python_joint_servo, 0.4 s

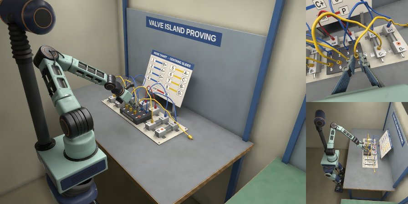R joints -93 56 -69 123 -83 -22 139, 515 245 126, 62 -1 -78, 0 -100 0, 16. Torso joints 422. Base. Camera -270 -838 899, 57 67 -48, 77 -64 2
arm.servo_j([-1.622, 0.974, -1.212, 2.153, -1.446, -0.382, 2.428])
arm.gripper.move(0.016)
torso.move(0.422)
base.move(0.000, 0.000, 0.000)

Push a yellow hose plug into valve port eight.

arm.servo_j([-1.601, 1.077, -1.180, 2.149, -1.176, -0.399, 2.245])
arm.gripper.move(0.000)
